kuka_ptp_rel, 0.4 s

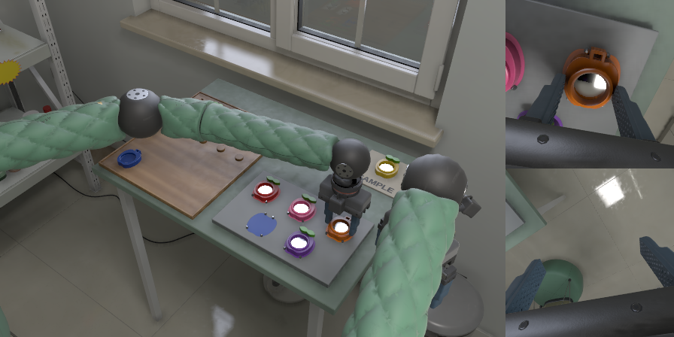R joints 110 65 -95 93 99 -102 28, 774 -525 269, 0 0 -100, 0 -100 0, 110. L joints 88 -3 -89 55 87 -89 76, 913 -236 42, 0 0 -100, 30 -95 0, 56. Torso joints 518. Camera 274 -820 995, 41 62 -67, 82 -57 -2

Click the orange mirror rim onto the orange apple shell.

R: PTP_REL {A1 0.02, A2 0.02, A3 0.01, A4 0.05, A5 0.00, A6 -0.01, A7 0.03}
L: PTP_REL {A1 0.44, A2 0.08, A3 0.44, A4 0.17, A5 0.11, A6 -0.58, A7 0.07}
